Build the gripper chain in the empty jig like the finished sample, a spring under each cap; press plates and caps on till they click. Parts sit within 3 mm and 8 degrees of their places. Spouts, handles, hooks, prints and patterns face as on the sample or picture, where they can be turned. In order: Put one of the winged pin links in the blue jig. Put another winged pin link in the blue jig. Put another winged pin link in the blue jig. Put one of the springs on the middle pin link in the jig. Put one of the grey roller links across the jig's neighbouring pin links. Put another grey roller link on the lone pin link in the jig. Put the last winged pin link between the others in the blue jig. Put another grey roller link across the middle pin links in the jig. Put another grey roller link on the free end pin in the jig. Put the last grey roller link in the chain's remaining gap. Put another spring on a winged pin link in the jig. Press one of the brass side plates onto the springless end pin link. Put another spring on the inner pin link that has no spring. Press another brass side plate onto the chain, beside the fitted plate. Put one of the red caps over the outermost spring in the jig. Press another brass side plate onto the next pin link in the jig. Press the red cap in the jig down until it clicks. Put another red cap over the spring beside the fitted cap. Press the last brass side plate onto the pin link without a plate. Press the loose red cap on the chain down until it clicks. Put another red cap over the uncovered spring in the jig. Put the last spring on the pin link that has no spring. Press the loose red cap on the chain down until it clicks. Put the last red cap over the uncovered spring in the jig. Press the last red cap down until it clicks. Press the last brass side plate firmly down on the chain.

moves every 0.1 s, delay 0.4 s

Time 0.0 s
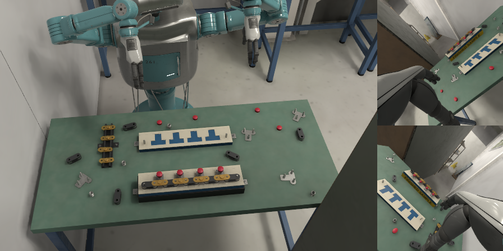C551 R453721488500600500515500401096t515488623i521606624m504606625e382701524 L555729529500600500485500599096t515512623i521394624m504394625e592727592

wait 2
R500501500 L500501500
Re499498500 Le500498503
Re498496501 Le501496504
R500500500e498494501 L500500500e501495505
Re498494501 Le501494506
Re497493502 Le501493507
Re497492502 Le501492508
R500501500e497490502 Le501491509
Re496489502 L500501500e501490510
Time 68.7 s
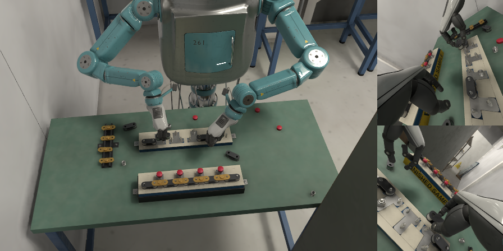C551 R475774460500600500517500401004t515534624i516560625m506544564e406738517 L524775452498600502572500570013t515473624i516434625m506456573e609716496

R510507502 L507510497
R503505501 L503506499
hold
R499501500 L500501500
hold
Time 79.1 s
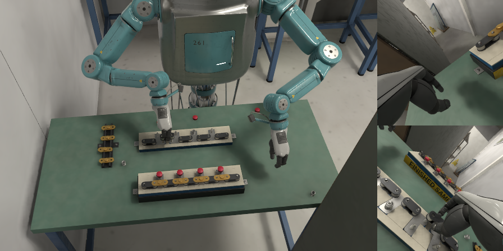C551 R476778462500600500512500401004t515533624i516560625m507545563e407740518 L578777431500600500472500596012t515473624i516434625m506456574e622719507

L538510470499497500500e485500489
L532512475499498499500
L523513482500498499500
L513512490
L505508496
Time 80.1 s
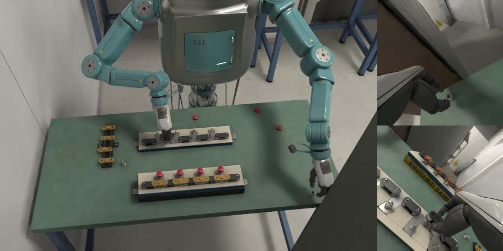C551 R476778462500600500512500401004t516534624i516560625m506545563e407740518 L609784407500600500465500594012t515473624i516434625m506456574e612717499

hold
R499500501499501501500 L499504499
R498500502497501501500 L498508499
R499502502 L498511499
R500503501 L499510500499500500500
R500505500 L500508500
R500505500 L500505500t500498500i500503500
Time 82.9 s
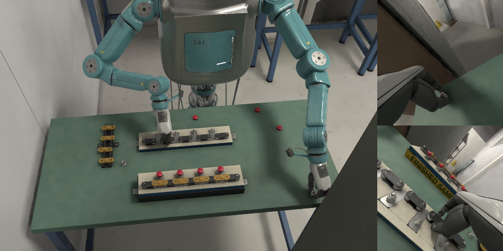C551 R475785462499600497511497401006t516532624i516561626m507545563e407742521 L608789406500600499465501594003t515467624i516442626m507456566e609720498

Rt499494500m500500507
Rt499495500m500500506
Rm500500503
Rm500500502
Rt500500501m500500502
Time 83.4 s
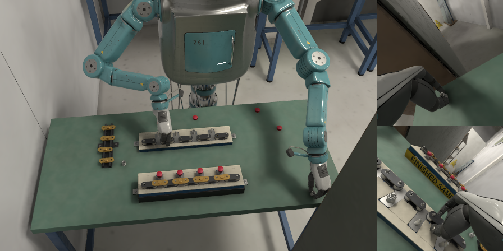C551 R475785462499600497511497401013t516527624i516567625m507544566e407742521 L608789406500600499465501594003t515467624i516442626m507456563e609720498

hold
R500499500t500501501m500500502
R500496500t500502500m500500502
R500489500
R500482500 Lt502490497m500499499
R500476500t500501500
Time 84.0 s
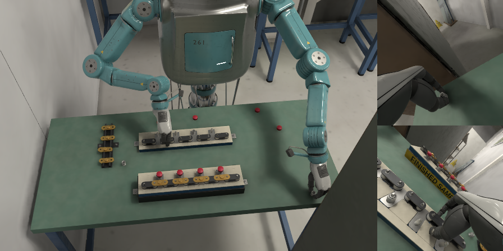C551 R475785462499600497511498401018t515523625i515568626m507544572e407742521 L608789406500600499465501594003t515467624i516442626m507456563e609720498

R500471500
R500476500500500501500
R500487499
hold
hold
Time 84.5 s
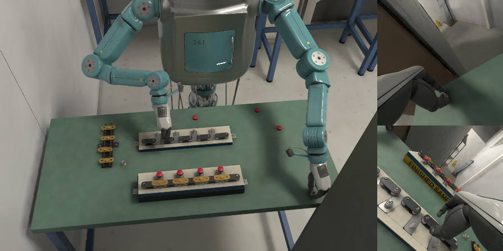C551 R475776463499600497511497401016t515525625i515568626m507544574e407741519 L608789406500600499465501594003t516467624i516442626m507455562e609720498

hold
Re502504502
Re508514508
Re514522514
Re519525518
Re522525519
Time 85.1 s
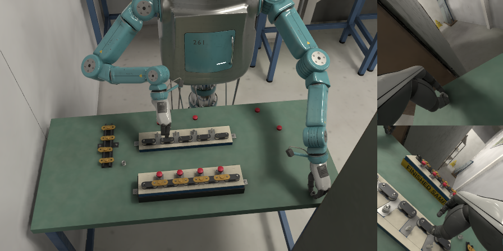C551 R475771462499600497511497401016t515525625i515568626m507544574e407739517 L608789406500600499465501594003t516466624i516442626m507455562e609720498

R500500500e521521516
Re512512509
hold
hold
hold
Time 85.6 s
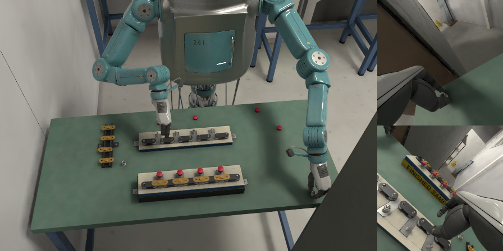C551 R475771462499600497511498401016t515525625i515568626m507544574e414749524 L608789406500600499465501594003t516466624i516442626m507455562e609720499

Rt500497501i500504501
Rt500486502i499516502
Rt500474501i500525501
Rt500471499i500532497
Rt500474496i501523496
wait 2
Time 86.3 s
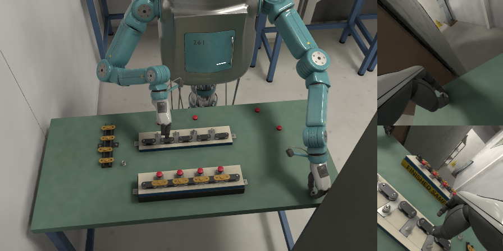C551 R475771462499600497511497401022t515522626i515573627m507544574e417752526 L608789406500600499465501594003t516466624i516442626m507455562e609720499

hold
hold
R490502503500498500500t500505501i500496501 L500497500
R479505507500495500500t500512502i499488502 L499493501
R464508512501492500500t500515501i499483498 L492487506
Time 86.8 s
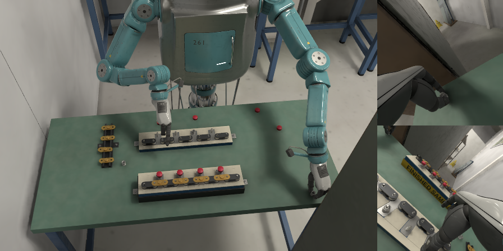C551 R475771462499600497511497401071t515488623i515605624m507544574e417752526 L608789406500600499465501594003t516466624i516442626m507455562e609720499

R453509515501489499500t500514497i500486495 L484483512500501500500
R447510517501488499500t500511492i500489488 L474478521500502500500
R447510517501488500500t500511485i501489485 L466476527501503500500
R453509515500489500500t501509485i501489488 L465480528501503500500e518492510
R460508513500489500500t501510489i502490493e476447523 L468485525500503501500e512493506
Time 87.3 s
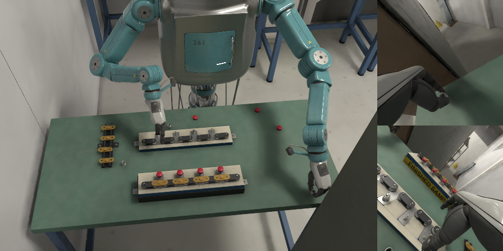C551 R467773465499600498517498402056t515498625i515594625m507544574e408747532 L607787407500600499465501594003t516466624i516442626m507455562e612719499

R461509512501489500500t501512495i501491498e490471528 L468489525501503501500
R455509514501489500500t501510498i501495500e499487535 L465491528501503500500
R449510516501489500500t501509499i500495500e503495538 L461495531501504500500
R450511515501489500500t500501500i500499500e507504532 L460498531500504500500
R459511512500490500500t499497499i500497499m500500499e510513525 L460500531500503500500
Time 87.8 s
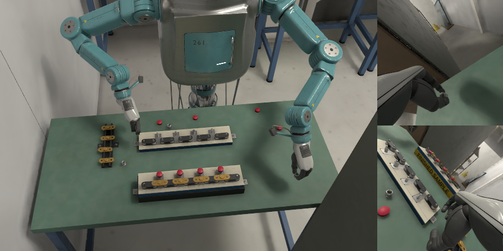C551 R442778473500600498537498407029t516515608i516575608m507544574e385717549 L591776419500600499469501595003t516466624i516442626m507455562e622716505

R471512509500492500500t499496500i500498500m500500501e509515515 L460501531501503500500
R482512506500495501500t500502500 L460501531501504500500
R492508503 L460501531501504500500
R498505501t501504500 L460500531500503500500
Rt501500500i500498500m500500499 L460500531500503500500
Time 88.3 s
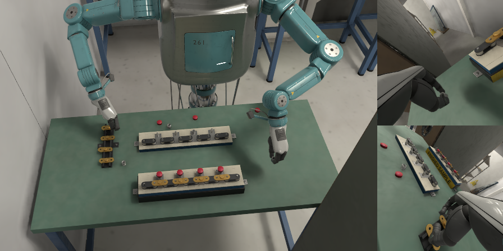C551 R419783479501600499554499416016t517525606i517568607m507544574e386716565 L572774434500600499475501597003t516466624i516442626m507455562e622717506

Rt501500500i500499500m499500500 L461500531501504500500
L460501531501504500500e477509491
Rt500504499i500497499m500500498 L460500531500503500500e473508490
Rt500502500i500501500m501500500 L460500531500503500500
Ri500501500m500500501 L461501531501504500500
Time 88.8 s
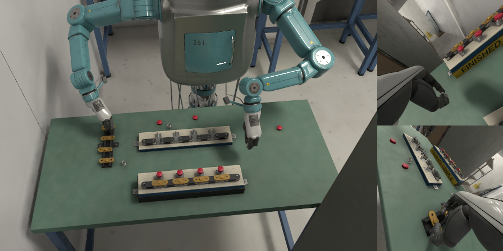C551 R414787481500600499558500418014t517526606i517566608m507544575e388718567 L551774450500600499481501598003t516466624i516442626m507455562e614723503

Rm500500501 L465502528501503500500
L470504524500502500500
L478506517500502500500
L486508511
L494506504
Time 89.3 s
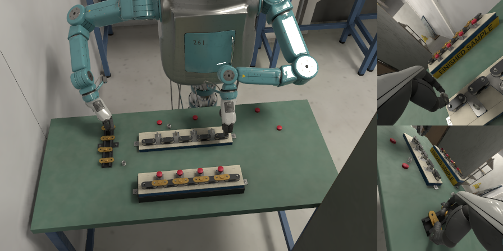C551 R414787481500600499558500418011t517528606i518565607m507543574e388718567 L530774466500600500487500599003t516466624i516442626m507455562e600728498

L499504501
hold
L500501500
hold
hold
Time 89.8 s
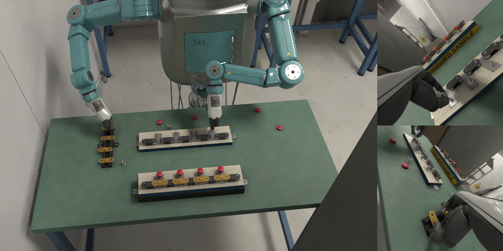C551 R414787481500600499558500418012t517528606i518566607m506543574e388718567 L520777474500600500490500599003t516466624i516442626m507455562e591732498

hold
R500503500501500500500 L500501500499500501500
R499505500 L500501501499500502500t503490497
R499506499 L500502501e503498499
R500507500 L500504500
R500505500 L500506500
R500503500t500503500i500498500 L500508500t500490497
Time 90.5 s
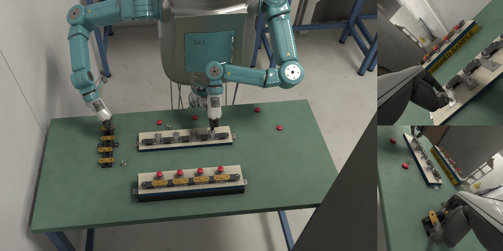C551 R414787481500600500558500418012t517528606i518566607m506543574e388718567 L520777474500600499490501599003t516466624i516442626m507455562e591733498

R500502500t500505500i500495500 L500510500
L500511500
Ri501495500 L500510500
Rt500498499i500499499 L500507500
Rt500500498i500498498m500500498 L500504500t499491497i501510496
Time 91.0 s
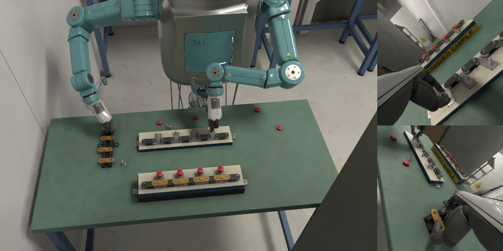C551 R414790481500600500558500418011t518529606i518566608m506543574e388719566 L520780474499600499490501599003t518466624i516442626m507455562e591733499

Rt501503498i501496498m500500497 L500502500
Rt501505498i501495498m500500497
Rm500500497
Rt500502500i500498500m500500497
Rm500500497 Lt499493498i501506498
